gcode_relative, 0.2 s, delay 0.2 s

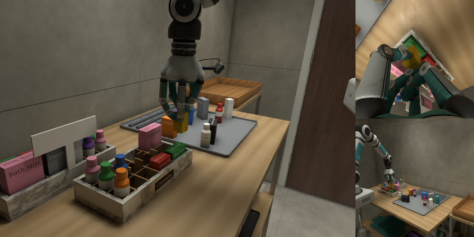R 574 130 158, 0 0 -100, 28 96 0, 24, tips 0 -26 145, -20 7 92, 10 14 147, -10 14 147, 14 5 119. Base. Camera 377 707 354, 32 -89 -32, -94 -35 5

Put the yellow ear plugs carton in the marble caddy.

G91 G1 X4.0 Y24.6 Z0.7 A0.1 B-0.3 C19.2 S9.1
